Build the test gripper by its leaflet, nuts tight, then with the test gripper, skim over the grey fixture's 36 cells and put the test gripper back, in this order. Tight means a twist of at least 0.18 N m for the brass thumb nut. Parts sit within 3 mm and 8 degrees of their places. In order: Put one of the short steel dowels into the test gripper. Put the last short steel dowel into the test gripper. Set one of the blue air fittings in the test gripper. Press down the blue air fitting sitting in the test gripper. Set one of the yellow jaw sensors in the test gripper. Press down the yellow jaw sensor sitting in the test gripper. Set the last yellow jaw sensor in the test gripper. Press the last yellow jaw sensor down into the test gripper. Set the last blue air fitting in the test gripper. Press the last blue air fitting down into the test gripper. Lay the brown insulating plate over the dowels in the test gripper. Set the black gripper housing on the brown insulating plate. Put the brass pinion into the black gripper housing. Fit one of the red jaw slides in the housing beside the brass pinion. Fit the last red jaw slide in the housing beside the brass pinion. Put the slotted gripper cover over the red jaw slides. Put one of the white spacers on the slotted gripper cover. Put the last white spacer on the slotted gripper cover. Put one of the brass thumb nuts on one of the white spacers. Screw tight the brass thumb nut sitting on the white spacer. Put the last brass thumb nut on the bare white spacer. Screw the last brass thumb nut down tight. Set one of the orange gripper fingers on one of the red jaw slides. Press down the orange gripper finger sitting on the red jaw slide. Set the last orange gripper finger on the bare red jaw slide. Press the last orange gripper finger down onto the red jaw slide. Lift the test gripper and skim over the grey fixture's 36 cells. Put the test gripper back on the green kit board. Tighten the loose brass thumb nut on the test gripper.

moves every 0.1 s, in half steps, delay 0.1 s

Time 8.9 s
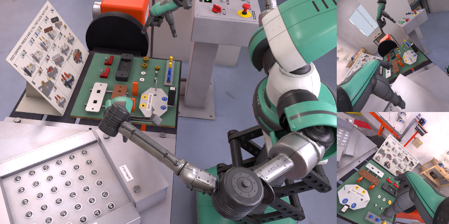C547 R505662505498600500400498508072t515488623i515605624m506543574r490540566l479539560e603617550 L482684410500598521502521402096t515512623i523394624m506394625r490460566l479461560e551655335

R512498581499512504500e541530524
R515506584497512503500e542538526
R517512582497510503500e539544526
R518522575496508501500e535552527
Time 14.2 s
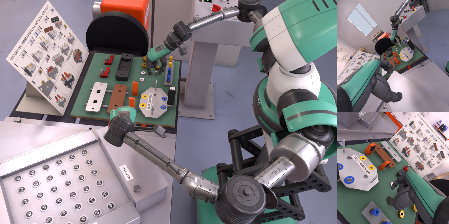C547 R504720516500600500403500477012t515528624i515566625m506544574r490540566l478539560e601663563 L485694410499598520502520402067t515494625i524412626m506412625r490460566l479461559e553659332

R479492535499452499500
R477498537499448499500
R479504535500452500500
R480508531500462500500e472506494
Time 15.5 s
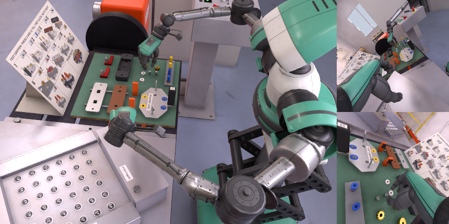C547 R497723527501600499425500434012t515528624i515566625m506544574r490540566l478539560e594666561 L485694410499598520502520402067t515494625i524412626m506412625r490460566l479461559e553659332

R500522497
R501524499t500503500i500499500
R501522499t500505500i500496500
R500516500
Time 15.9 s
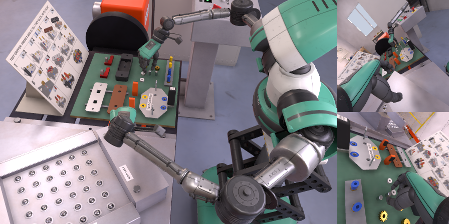C547 R497728527501600499425500434009t515530624i515565625m506543574r490540566l478539560e594667561 L485694410499598520502520402067t515494625i524412626m506412625r490460566l479461559e553659332

R500508500t500504500i500496500
Rt500504500i501496500
Rt500504500i501496500
Rt499504500i500496500
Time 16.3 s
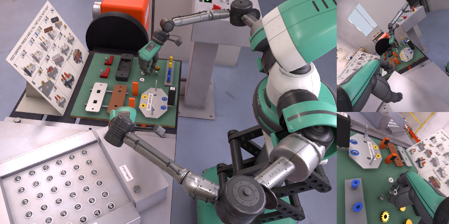C547 R497729527501600499425500434002t515534624i516560625m506543574r490540566l478539560e594668561 L485694410499598520502520402067t515494625i524412626m506412625r490460566l479461559e553659332

Rt499500500i500496500
Rt500504499i500496499m500500499r500500499
Rt501510497i501492497m500500497r500500497l501500497
Rt502516494i502488495
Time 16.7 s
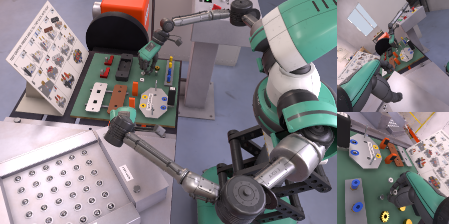C547 R497729527501600499425500434001t515535625i516558625m506544573r490540565l479539559e594668561 L485694410499598520502520402067t515494625i524412626m506412625r490460566l479461559e553659332

Rt502515495m500500497r500500497
Rt502515495i502487496m500500497r500500497l501500497
R500498500m500500497
R500488500m500500497r500500497
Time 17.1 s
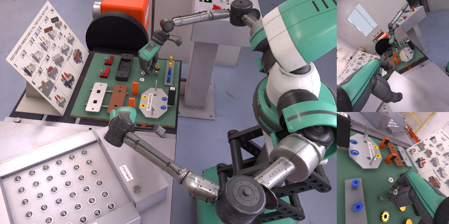C547 R497729527501600499425500434000t515537624i516558625m506544570r490540561l479539555e594668561 L485694410499598520502520402067t515494625i524412626m506412625r490460566l479461559e553659332

R500472500500502500500i502487495m500500497r500500497l500500498
R501450496500506500500
R503432486500510500500m500500497r500501497l500500498
R504434456500516500500
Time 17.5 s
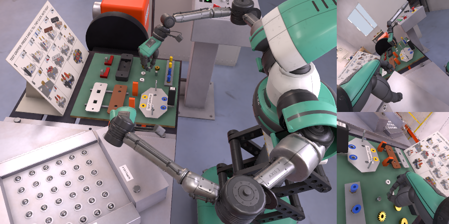C547 R497719526501600499422500438000t515537624i516558625m506544566r490540558l479539553e595666562 L485694410499598520502520402067t515494625i524412626m506412625r490460566l479461559e553659332

R507450425501520499500m500500497l500501499
R509472404500522500500 L500500500
R510490394500524500500m500501498r499501499l500501499
R512500393500526500500
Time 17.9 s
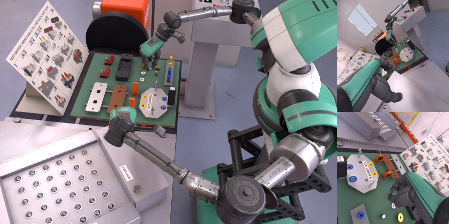C547 R499713507501600500413501451000t515537624i516558625m506544564r490541557l478540552e592666561 L485694410499598520502520402067t515494625i524412626m506412625r490460566l479461559e553659333

R512500393500526500500e453512484
R512498393499526501500r500502499l500501499
R510500394499526501500
R510510397500524500500
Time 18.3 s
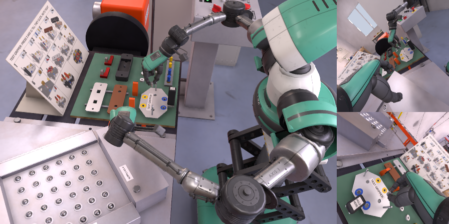C547 R502713484501600500405501468000t515537624i516558625m506545563r490543556l478542551e581670556 L485694410499598520502520402067t515494625i524412626m506412625r490460566l479461559e553659333

R509520404500520500500
R507536434500514500500
R506548466500510500500e477520480
R503544489
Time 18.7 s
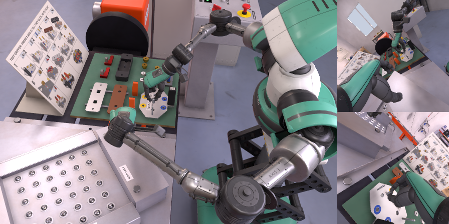C547 R503720469501600500402501480000t515537624i516558625m506545563r490543556l478542551e570676549 L485694410499598520502520402067t515494625i524412626m506412625r490460566l479461559e553659333

R501530499
R501516501
hold
hold
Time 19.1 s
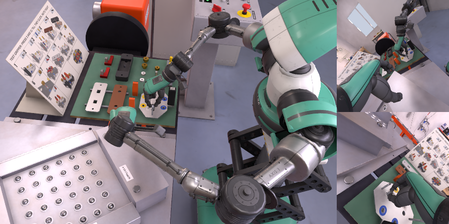C547 R503725469501600500402501480000t515537624i516558625m506545563r490543556l478542551e571677548 L485694410499598520502520402067t515494625i524412626m506412625r490460566l479461559e553659333

hold
hold
R501500501497500503500
R501502501496500507500
R501502501494500511500
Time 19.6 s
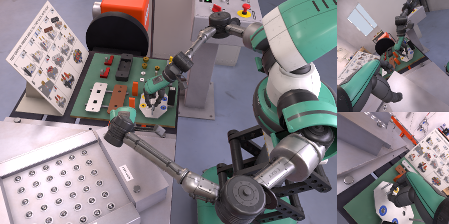C547 R503725469499600498402498480000t515537624i516558625m506545563r490543556l478542551e572677549 L485694410499598520502520402067t515494625i524412626m506412625r490460566l479461559e553659333

R501504501494500511500
R503504503494500508500
R504504501494500508500
R503504500
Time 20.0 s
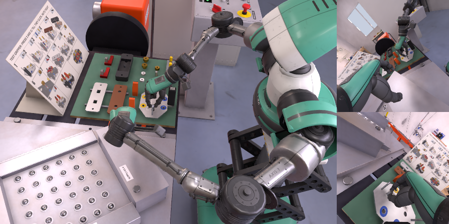C547 R504726469491599494402490481000t515537624i516558625m506545563r490543556l478542551e575678551 L485694410499598520502520402067t515494625i524412626m506412625r490460566l479461559e553659333

R501506501
R499508501
R500508500
R500508500
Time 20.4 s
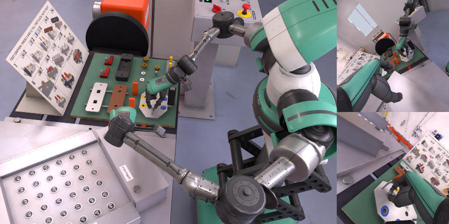C547 R504727470491599494402490481000t515537624i516558625m506545563r490543556l478542551e576678552 L485694410499598520502520402067t515494625i524412626m506412625r490460566l479461559e553659333

R500508500
R500506500
hold
hold
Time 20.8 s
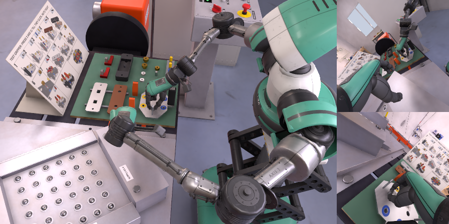C547 R504728470491599493402490481000t515537624i516558625m506545563r490543556l478542551e576679552 L485694410499598520502520402067t515494625i524412626m506412625r490460566l479461559e553659333

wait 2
R500500500t501507498i501493498
Rt499500500i500499500
Rt500499500i500501500
R500498500t500498500i500501500
R500490500t500498500i500502500
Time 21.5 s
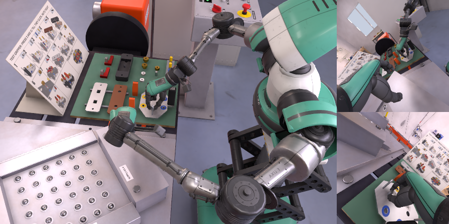C547 R503728470491599493402490481002t515535624i516560626m506545563r490543556l478542551e576679551 L485694410499598520502520402067t515494625i524412626m506412625r490460566l479461559e553659333

R500476500t500501500i500499500
R501452504500494500500t500495500i499504500m500500501r500499501l500500501
R501436513501488499500t500493500i499505500m500498504r500498504l500499504
R501438541503484497500m500497505l501497504
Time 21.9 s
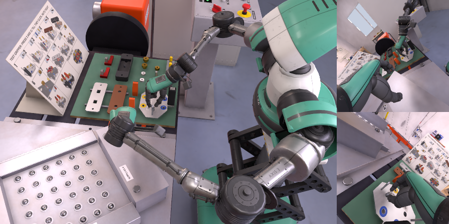C547 R503721470491599493403490478006t514532624i515562626m506545564r490542556l478542551e577675553 L485694410499598520502520402067t515494625i524412626m506412625r490460566l479461559e553659333

R503454574504480496500i500503500m500500505r500499507l501499504
R502474593503476494500m500500504r500499505
R504490600503472494500t501500500r500499504l500500502
R502498602503472494500m500500502r500500502l500500502
